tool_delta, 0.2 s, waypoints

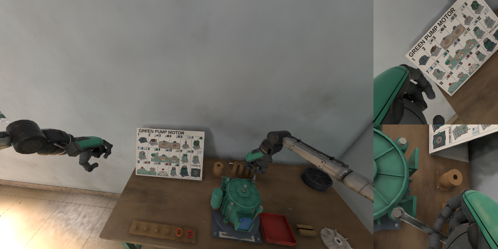R 325 545 413, 32 92 -20, -72 38 59, 0, tips 18 35 106, 19 54 107, 7 45 62, -11 35 94, -22 42 51. L -305 384 334, 0 100 0, -32 0 -95, 15, tips 17 -26 106, 18 -68 108, 6 -44 74, -10 -40 66, -21 -39 59. Base. Camera 755, 0 55 83, 100 0 0

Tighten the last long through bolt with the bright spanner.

R500492503501505514500t500505497i501497499m500500500r500500500l500500500 L500500500500500500501t500500501i500500500m500500500r500500500l500500500 B500500500
